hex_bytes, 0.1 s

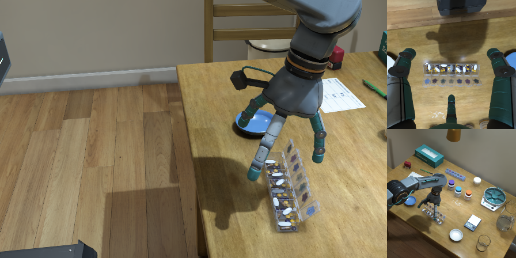R 123 453 582, -23 97 -1, 47 12 87, 142, tips 0 -82 147, 71 41 147, -71 41 147. Camera 557, -1 58 82, 100 2 0

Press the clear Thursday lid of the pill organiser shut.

7FA806866800800800000800800800800800800800800800
